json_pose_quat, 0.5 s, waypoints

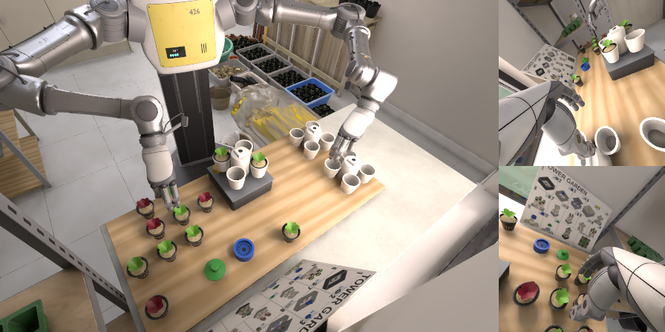R 628 -186 176, 0 1 -100, 99 -13 0, 67, tips 12 9 134, 25 92 136, 7 93 136, -11 43 71. L 644 370 166, 0 -1 -100, -53 85 -1, 75, tips 11 -5 134, 26 -97 136, 7 -97 136, -11 -43 71. Camera 1094 -166 795, -59 27 -76, 38 92 3
{"right": {"position": [0.628, -0.186, 0.176], "rotation": [0.002, -0.752, -0.659, -0.002], "gripper": 0.067, "thumb": [0.012, 0.009, 0.134], "index": [0.025, 0.092, 0.136], "middle": [0.007, 0.093, 0.136], "ring": [-0.011, 0.043, 0.071]}, "left": {"position": [0.644, 0.370, 0.166], "rotation": [0.001, 0.277, -0.961, 0.005], "gripper": 0.075, "thumb": [0.011, -0.005, 0.134], "index": [0.026, -0.097, 0.136], "middle": [0.007, -0.097, 0.136], "ring": [-0.011, -0.043, 0.071]}}

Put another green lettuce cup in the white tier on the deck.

{"right": {"position": [0.628, -0.187, 0.175], "rotation": [0.002, -0.752, -0.659, -0.001], "index": [0.025, 0.093, 0.136], "ring": [-0.011, 0.043, 0.072]}, "left": {"position": [0.666, 0.435, 0.132], "rotation": [-0.001, 0.280, -0.960, -0.001], "index": [0.025, -0.097, 0.136], "ring": [-0.011, -0.044, 0.071]}}
